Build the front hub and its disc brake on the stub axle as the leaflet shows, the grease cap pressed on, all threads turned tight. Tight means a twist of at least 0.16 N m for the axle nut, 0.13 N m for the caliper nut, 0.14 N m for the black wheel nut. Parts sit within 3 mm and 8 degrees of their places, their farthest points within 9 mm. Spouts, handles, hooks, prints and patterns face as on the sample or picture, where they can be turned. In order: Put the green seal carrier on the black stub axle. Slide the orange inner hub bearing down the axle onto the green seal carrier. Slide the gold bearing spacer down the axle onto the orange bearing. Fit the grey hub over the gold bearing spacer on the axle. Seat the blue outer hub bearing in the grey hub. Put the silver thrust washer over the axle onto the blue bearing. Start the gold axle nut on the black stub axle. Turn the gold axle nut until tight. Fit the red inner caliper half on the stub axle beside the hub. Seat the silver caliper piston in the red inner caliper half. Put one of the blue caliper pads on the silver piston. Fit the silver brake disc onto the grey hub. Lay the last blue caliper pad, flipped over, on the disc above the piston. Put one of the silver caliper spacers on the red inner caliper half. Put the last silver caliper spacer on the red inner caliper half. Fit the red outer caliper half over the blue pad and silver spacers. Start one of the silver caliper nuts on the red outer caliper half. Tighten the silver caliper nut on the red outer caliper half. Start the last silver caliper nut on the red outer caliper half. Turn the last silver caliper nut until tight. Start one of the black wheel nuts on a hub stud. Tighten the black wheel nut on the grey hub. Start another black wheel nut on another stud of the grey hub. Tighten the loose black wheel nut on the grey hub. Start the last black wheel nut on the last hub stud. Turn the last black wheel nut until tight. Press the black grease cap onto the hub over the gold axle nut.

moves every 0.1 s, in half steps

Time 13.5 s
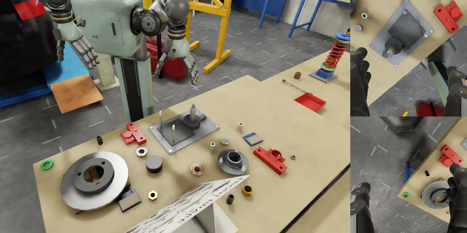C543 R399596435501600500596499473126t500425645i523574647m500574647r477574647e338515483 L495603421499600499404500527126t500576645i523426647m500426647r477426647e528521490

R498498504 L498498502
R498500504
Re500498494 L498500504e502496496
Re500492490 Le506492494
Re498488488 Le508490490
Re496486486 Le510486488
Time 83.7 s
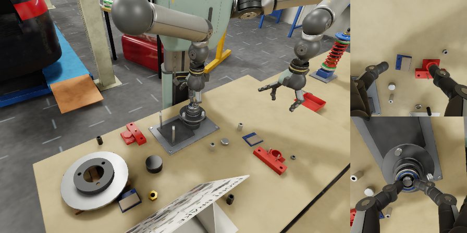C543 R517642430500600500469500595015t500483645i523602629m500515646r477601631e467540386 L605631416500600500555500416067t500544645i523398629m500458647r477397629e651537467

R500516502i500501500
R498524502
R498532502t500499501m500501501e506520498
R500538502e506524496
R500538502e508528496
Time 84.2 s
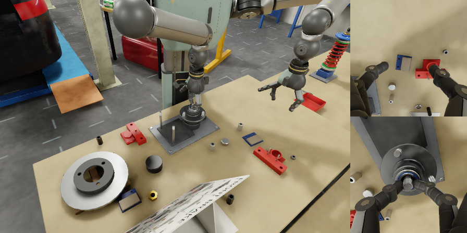C543 R517646429500600500469501595014t500483644i523603629m500515645r477601631e468542386 L606631416500600500555500416067t500544645i523398629m500458647r477397629e651537467

R496530504e504524496
R496522504m500503503e504518498
Rm500504504e504514498
R496520502m500505504
Rt500499502m500506505
Rm500507505
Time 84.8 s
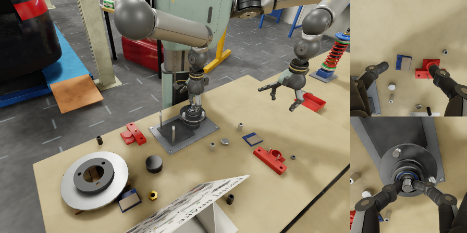C543 R517647430501600500469501595013t500482645i523603629m500513644r477601631e468543386 L605631416500600500555500416067t500544645i523398629m500458647r477397629e651537467

Rm500508506 Lt500504502m500495501
Rm500509505 Lt500515503m500485502
Lt500523502m500475501
Rm500510506 Lt500525499m500474498
Rm500511506 Lm500482497
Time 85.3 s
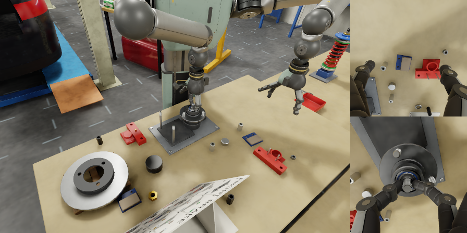C543 R517647430501600500469501595013t500482645i523603629m500513645r477601631e468543386 L605631416500600500554500416118t500567647i523398629m500432648r477397629e651537467

Rm500512506 Lt500512497m500491498
Rm500513506
Rm500514506 Lt500504499
R496520502t500498500m500515506 L496498500t500497500m500502500
R496508502500500500500t500494500m500520506 L490502492500498500500t500491500m500506500
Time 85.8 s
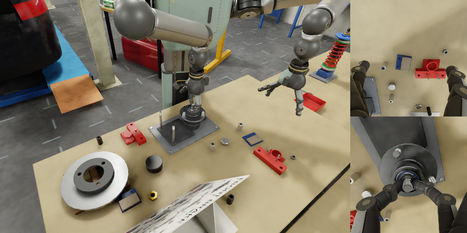C543 R517647430501600500469500595013t500482645i523603629m500513645r477601631e468543386 L605631416500600500555500416126t500572645i523398629m500428647r477397629e651537467

R496494502t500489500m500526505 L480510480t500488500m500509500
R496482502t500489500m500527504 L461518465498496502500t500490499m500510500
R496472502t500490500m500522502 L445526449496492502500t500492499m500510500
R490450498498502500500t500498500m500502499 L432532438496490504500t500494500m500510500
R478434487498504500500t500502500m500489497 L424538428496488504500t500495500m500511500e456516401
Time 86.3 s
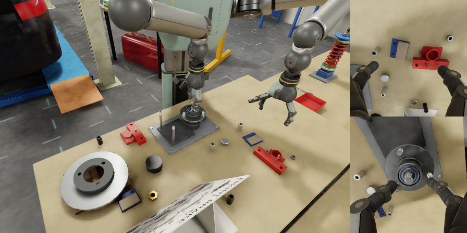C543 R516638429501600499470501595047t500471645i523603629m500536649r477601631e466537386 L593638403498600498560500420098t500559645i523398629m500443647r477397629e644534450

R455444465500510500500m500486497 L420540424496488504500t500494500m500511500
R433464444502516500500m500490498 L418542422496488504500t500493499m500512499
R416482430502520500500r500502498 L418542420494488504500t500493500m500511495
R408494428500522500500e368498517 L420542424494488504500t500493500m500511490
R404498434500522502500e373490529 L422540424494488504500t500492499m500511487
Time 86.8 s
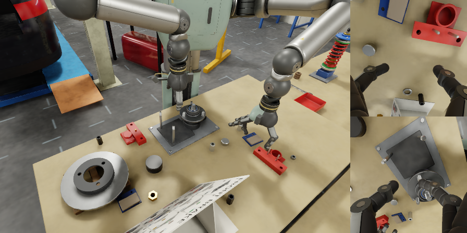C543 R496631412501600500486500599033t500474645i523603629m500524647r477601631e436531388 L571650381495600495569500428070t500550645i523398629m500462639r477397629e628541425

R401498442500522502500e381478543 L422540426494488504500t500491496m500504493
R397498448500524500500r500503497e377488553 L422540426494488504500t500491492m500504493
R393498455500524500500 L422540424494488504500t500491490m500502496
R389498461500522502500 L422540424494488504500t500494491
R387498465498524502500 L422540424494488504500t500497494e413540454
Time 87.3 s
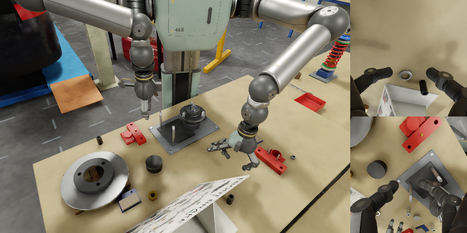C543 R467631398501600500507500600032t500474645i523603629m500524647r477601631e402531403 L550661359493599491577500436051t500537634i523398629m500468631r477397629e606551409

R387498471498524502500 L432538434494490504500t500498496e417536462
R389498475500522502500 L443530443496490504500t500498496
R402498482500520502500 L461520461496492502500t500498499m500503499
R418496486500516502500 L477512477t500496502i500502502m500509498r500502502
R442496491500512502500e467514543 L494506492t500499499i500500499m500499500r500500499
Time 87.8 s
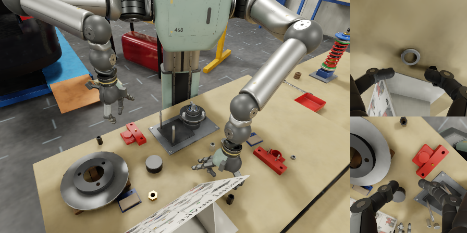C543 R439630392501600500525499597032t500474645i523603629m500524647r477601631e379540425 L538668347492599488581500441042t500533631i523398630m500473629r477398630e589559403

R466498495500508502500 Lm500497501
R486498498 L504498502i500498498r500498498
Li500498498r500498498
hold
Lr500496496
Lr500496496
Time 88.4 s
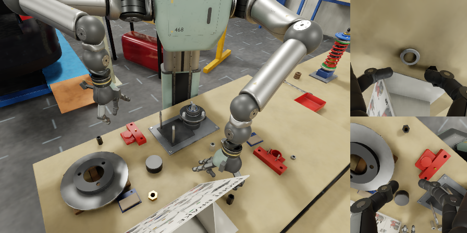C543 R436630391500600501528499596032t500474645i523603629m500524647r477601631e377541428 L538668347491599487581500441047t500533629i523401633m500469630r477401632e589559403

Li500497498
L504498502
R504498502 L506498502i500496496
hold
L502500504i500498498
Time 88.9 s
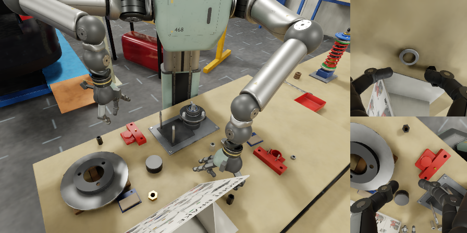C543 R437630391500600500528500596032t500474645i523603629m500524647r477601631e377541428 L538668347491599487581499441047t500533629i523398629m500469630r477401632e589559403

hold
hold
L502506502
L502516502
L502526502
L502532502
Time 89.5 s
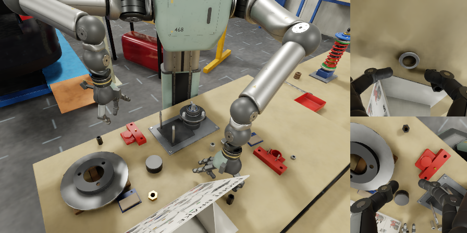C543 R436630391500600500528500596032t500474645i523603629m500524647r477601631e377541428 L539671347492599487581499441047t500533629i523397629m500469630r477401632e588561403

L500532502500500502500
L500524502
L500518504
L500514502t500499500m500502500r500496497
L502508502t500496500m500505500
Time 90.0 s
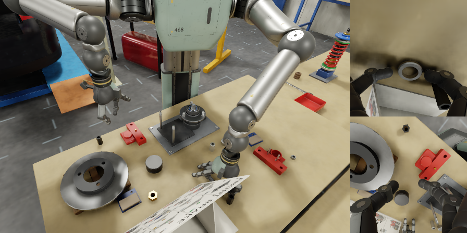C543 R436630391500600500528500596032t500474645i523603629m500524647r477601631e377541428 L538678347491599488581500441046t500533629i523397628m500469630r477400632e587566403

Lt500492500m500508500
Lt500490500m500511500
Lt500494500m500504500
Lt500499499i500503502r500501501
Lt500498499i500506505m500504498r500505504
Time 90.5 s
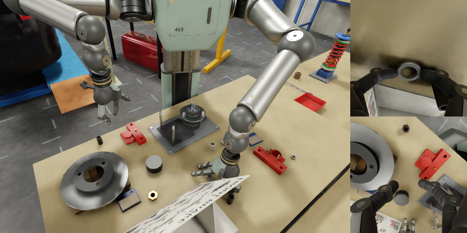C543 R436630391500600500528500596032t500474645i523603629m500524647r477601631e377541428 L538678347491599488581500441032t500526629i523397628m500476630r477398630e587566403

Lt500497498m500507497r500506505
Li500506505m500506498r500506505
L502498502t500495499i500506505m500507498r500506505
L504492502m500507498r500506505
L504486502t500496499i500506505m500506499r500507505
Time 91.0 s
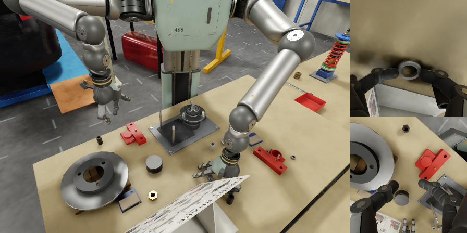C543 R436630391500600500528500596032t500474645i523603629m500524647r477601631e377541428 L538677347490599488581501441030t500525629i523401632m500478630r477407637e587566403

L502480504t500497499i500506505m500504499r500503502
L500462508498502500500i500506505
L498444516498506500500i500507505r500501501
L493434538500514498500t500497499i500507504m500503499
Re502502496 L487430560500524500500i500506504r500500499e528444505
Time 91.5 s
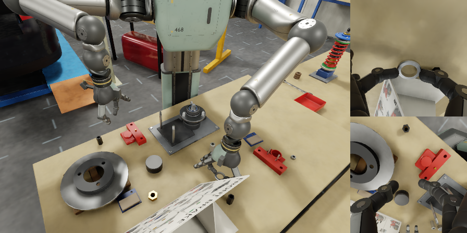C543 R437630391500600500528500596032t500474645i523603629m500524647r477601631e377541428 L537665352490599488576500435029t500525629i523411639m500478630r477410639e592558403

L480432583500532500500r500497497
L476436597502538500500m500504498
L474442605502542500500t500496499i500503502m500505498r500496497
L475444607502544500500i500504502m500506498r500497498
L473448609502544500500t500495498i500505502m500507497r500498499e508456510
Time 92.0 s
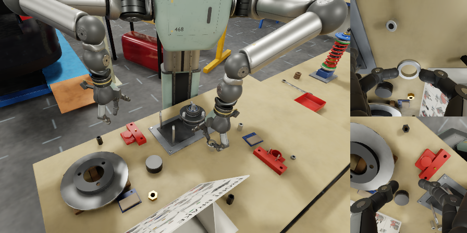C543 R437630391500600500528500596032t500474645i523603629m500524647r477601631e377541428 L529648379486599492548500412029t500525629i523415642m500478630r477411640e600545407

L473454609502544500500i500505502m500508497r500499499e502456508
L471458611502546500500i500505502
L471462611502546500500t500494497i500504502m500509496
L469468615502546500500r500504502
L471474613502546500500
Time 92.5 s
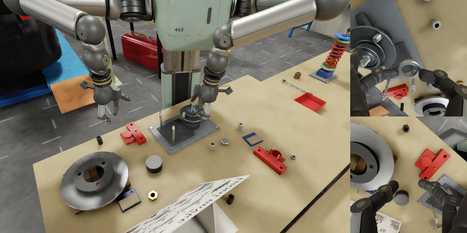C543 R436630391500600500528500596032t500474645i523603629m500524647r477601631e377541428 L521638409485599499507500400029t500525629i523422645m500478630r477413641e598535408

L472482605502542500500r500505503e462482491
L474490595502538500500t500495498m500508497r500505503e456486489
L482510572502530500500t500494498
L487526550502520500500t500496498m500506498
L495528526502510502500t500497499i500497499m500504499r500499499
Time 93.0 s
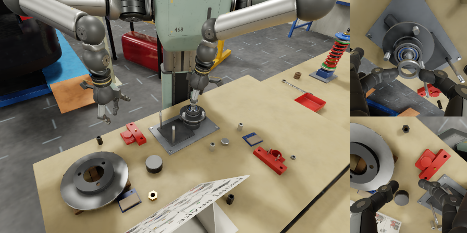C543 R436630391500600500528500596032t500474645i523603629m500524647r477601631e377541428 L515640429485599504479501402029t500524629i523422645m500478631r477418644e587535405

L500522510i500494497r500497498
Li500493497r500496497
L502502502i500494497r500496498
hold
Li500498498m500505498r500498499
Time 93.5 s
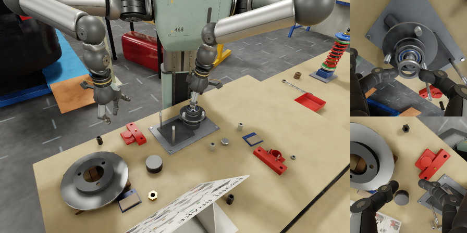C543 R436630391500600500528500596032t500474645i523603629m500524647r477601631e377541428 L515643429485599505478501402029t500524629i523414641m500477631r477413641e587538404

hold
L502502500
L502506500
L502518500
L502526502
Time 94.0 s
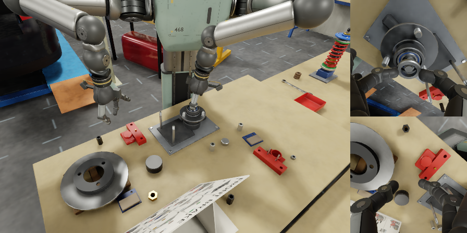C543 R436630391500600500528500596032t500474645i523603629m500524647r477601631e377541428 L515646429485599505478501402029t500524629i523413640m500478631r477413641e587540404

L500524502
L500516502
L502512504
L502508504
hold
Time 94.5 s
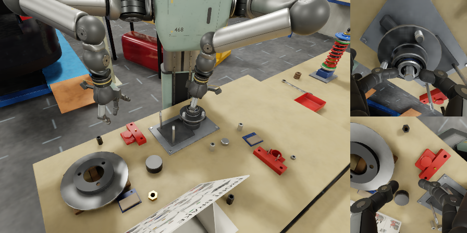C543 R436630391500600500528500596032t500474645i523603629m500524647r477601631e377541428 L515650429485599505478501402029t500525630i523413640m500478630r477413641e586544403

hold
hold
R510502494500496500500t500497500m500503500 Lt500499499m500502499
R518510482500492500500t500495500m500505500 L502498502t500500499m500501500
R531522465500484500500e533484453 Lt500501500m500499500
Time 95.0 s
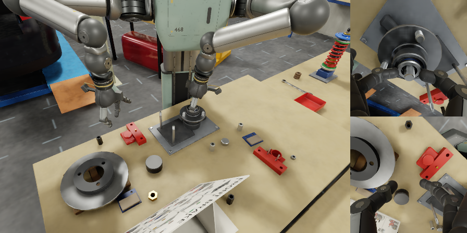C543 R439632388500600501524499597038t500471645i523603629m500527647r477601631e379541425 L515650429485599505478501402029t500525629i523413640m500478630r477413641e586544403

R543530447500476500500e547482437 Lt500501500
R554538433500470500500e564490422 Lt500502500m500498500
R562546422498466500500e574498418 L502496502t500503500i500496498m500497500r500496497
R564548420498464498500e580506422 L502486502t500505500i500492495m500494500r500490493
R564548420500464498500 L504474500i500491494r500488492
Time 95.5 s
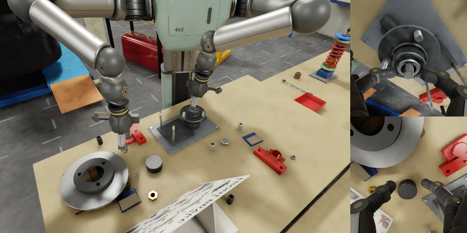C543 R454644368500600501493499600042t500469645i523603629m500529647r477601631e396539405 L515648429485599505478501402037t500528629i523408637m500473631r477407636e586543403

R564548420498462500500 L520464494500494498500i500491493r500490493
R564546420498464500500 L544460485500488498500i500493495r500494495
R566546418498464498500 L573466472498482496500t500501500i500495496r500497497e579464532
R564546420498464498500 L595478464498476496500i500496497e597470546
R556542429498468500500 L605482459500474494500r500496496e603478554
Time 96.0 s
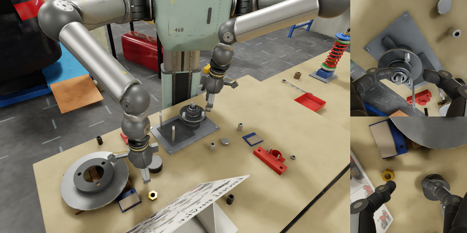C543 R471658346500600501460499592042t500469645i523603629m500529647r477601631e421545389 L532640421487599501494501400042t500531629i523398630m500471631r477401633e602534410

R549534439498472500500e579540472 L607484461500472494500r500496496e601486560
R533524457498480500500e556536483 L609484467500472494500e598488568
R517516478498490500500 L609484477500472492500
R508504492498496500500 L612482487500470492500
L614482493500470492500
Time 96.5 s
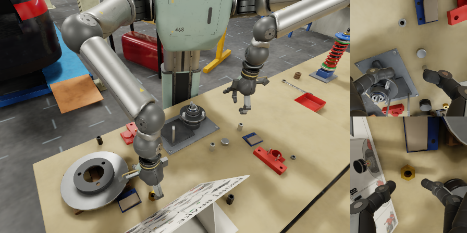C543 R478663337500600500449500586042t500469645i523603629m500529647r477601631e435552385 L563635414492600499521501402042t500531629i523397629m500471631r477401633e629531429

L614484497502472494500
L614484499502472494500e564508592
L614484503502470492500e554506591
L610484507502472492500e546514587
L600484510502476494500e536518579
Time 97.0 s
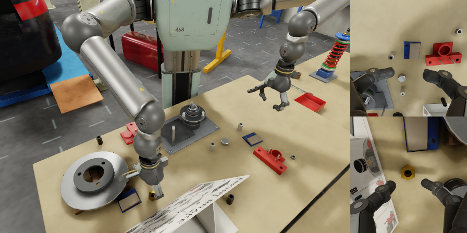C543 R478663337500600500449500586042t500469645i523603629m500529647r477601631e435552385 L594632414497600500546501411042t500531629i523397629m500471631r477401633e647534456

L582486510500480494500r500496496e526520563
L558490509500484494500
L534494505500490496500
L516496502
Lr500496496
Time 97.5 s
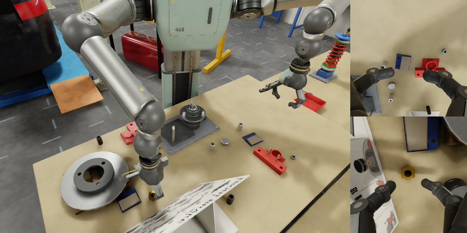C543 R478663337500600500449500586042t500469645i523603629m500529647r477601631e434552385 L606630416499600499554500416042t500531629i523397629m500471631r477402633e652539468

hold
hold
hold
Lr500496496
R494500502 L494498500
hold
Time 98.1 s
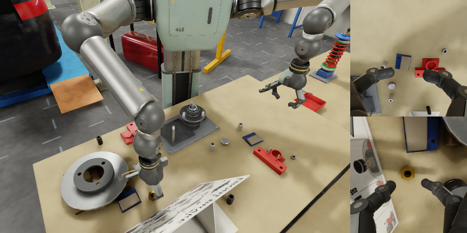C543 R477663337500600500449500586042t500469645i523603629m500529647r477601631e434552385 L605630415500600500554500416042t500531629i523397629m500471631r477402633e652539468

Lr500494494
hold
R498498502 Lr500496496
Lr500496496
R498506500
R500514500500502498500 Lr500496496
R500524500
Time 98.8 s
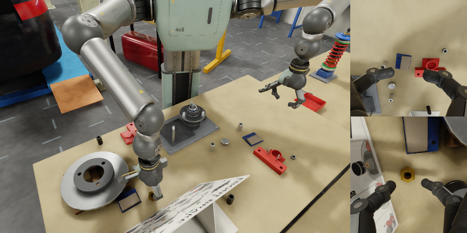C543 R477665337500600500449500586042t500469645i523603629m500529647r477601631e434553385 L605630415500600499554500416042t500531629i523397629m500471631r477402633e652538467

R500530500500504500500
R498532502
R500524502 Lr500496496
R498518502
R498516502t500502500m500498500r500501499
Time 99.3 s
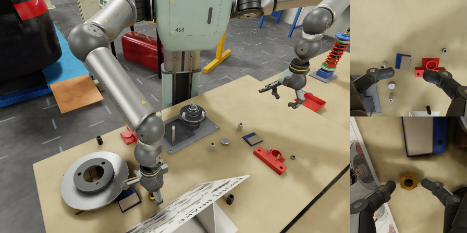C543 R477672336500600500451500587042t500469645i523603629m500529647r477601631e437558385 L605630415500600499554500416042t500531629i523397629m500471631r477402633e652538467

Rt500506500m500494500
R498502502t500509500m500491500r500502498 Lr500496496
Rt500506500m500494500
Rt500506500m500494500
Rt500502499m500496499
Rt500507498i500498502m500489496r500501499 Lr500496496
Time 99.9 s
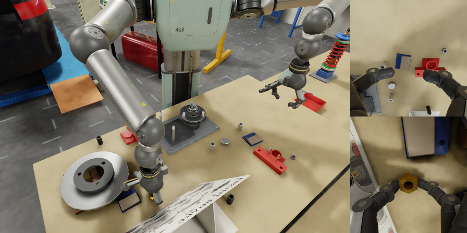C543 R477673336500600500451500587027t500476645i523603629m500521647r477600632e437559385 L605630415500600499554500416042t500531629i523397629m500471631r477402634e652538467

Rt500511496i500495505m500482493r500497502
Rt500513495i500492506m500480492r500494504
R498494502t500514495i500493506r500494505
R498490502i500494505r500496503 Lr500496496
R500484502i500493505
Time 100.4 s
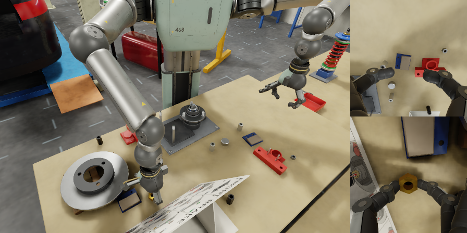C543 R477673336500600500451500587025t500478645i523595636m500520646r477591639e437559385 L605630415500600499554500416042t500531629i523397629m500471631r477403634e652538467

R500480502i500495504r500498501
R500464506500496500500
R502450514500488500500i500497502r500498501 Lr500496497
R511440532500472500500r500496502
R519438552500454500500
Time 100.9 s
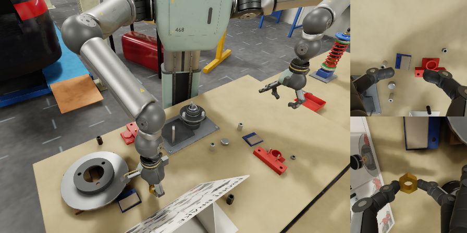C543 R479662340500600500442500581025t500478645i523588640m500520646r477587641e433551385 L605630415500600500554500416042t500531629i523397629m500471631r477402633e652538467

R526446569500438500500r500496502 Lr500496496
R530458579502428500500r500495502e496452506
R532462581502424500500e504452506 L498498502r500496497
R532464581502424498500r500495502e504452508 L498498502r500498498
R532466583502424498500e506458508 Lr500497497
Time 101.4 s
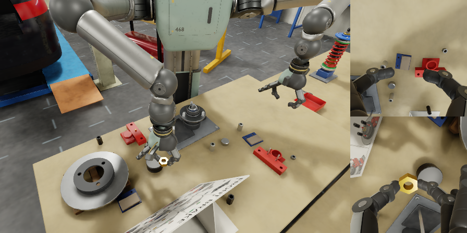C543 R487651360500600500404500529024t500478645i523588641m500520646r477580644e431537388 L605630415500600500554500416042t500531629i523397629m500471631r477399631e652538467

R532466583502424500500
R532468581502424500500
R532472581502426500500
R532474581500426500500
R532476581500426500500
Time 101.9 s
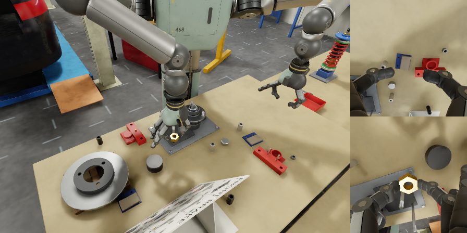C543 R497643382500600499409500459024t500478645i523588641m500520646r477579644e436528389 L605630415500600500554500416042t500531629i523397629m500471631r477398629e652538467

R532478581502424500500
R532482579502424498500e544472505
R532484581502426498500
R530486581500426500500
R530488581500426500500
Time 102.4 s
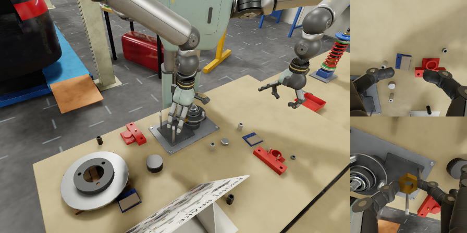C543 R506638404500600500458500409024t500478645i523588641m500520646r477579644e449521390 L605630415500600500554500416042t500531629i523397629m500471631r477397629e651538467

R532490579502426500500
R532490579502426500500
R530490577500428500500
R526496569500436500500e564488514
R519502556502450500500e554496513
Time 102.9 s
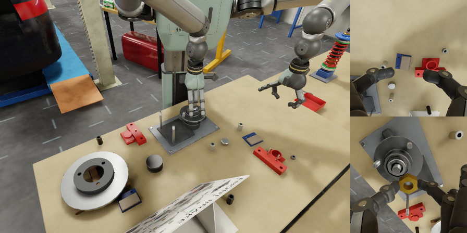C543 R515637424500600499524499403024t500478645i523588641m500520646r477579644e467517393 L605630415500600500554500416042t500531629i523397629m500471631r477397629e651538467

R513508536502468500500e536506505
R504512516500486498500e518512500
R498510504e506508498
hold
hold
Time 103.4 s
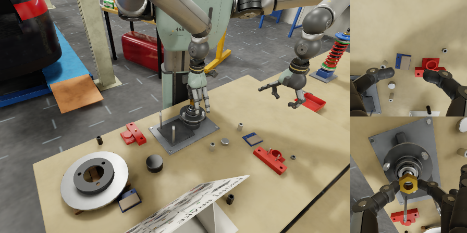C543 R517639429500600500538500408024t500478645i523588641m500520646r477579644e472519394 L605630415500600500554500416042t500531629i523397629m500471631r477397629e651538467

hold
R500504502
R498510502
R498514502
R498512502
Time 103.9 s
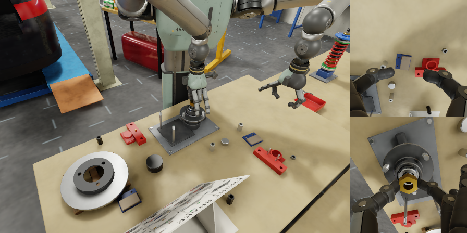C543 R517641429500600500538500408024t500478645i523588641m500520646r477579644e473520393 L605630415500600499554500416042t500531629i523397629m500471631r477397629e651538467

R498512502
R498512502
R498512502
R498510502
hold
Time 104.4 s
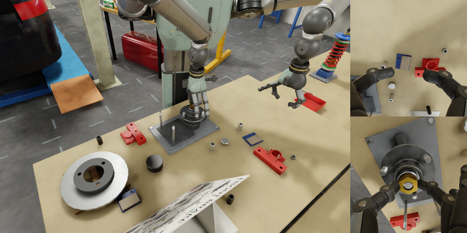C543 R517644429500600500538500408024t500478645i523588641m500520646r477579644e475523393 L605630415500600499554500416042t500531629i523397629m500471631r477397629e651538467

hold
R498500502500546500500t500516494m500476490
R498498504500594500500t500517494m500475490
R498498504500612500500r500499501
R498498504500614500500m500474489e492514492
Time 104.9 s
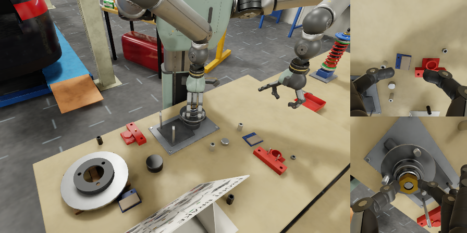C543 R517644429500600500484500401024t500478644i523588641m500520646r477578645e474526391 L605630415500600500554500416042t500531629i523397629m500471631r477397629e651538467

R498498502500614500500
R498498504500614500500
R498498504498614498500
R498498504498612498500e494512494
R498498504500612500500
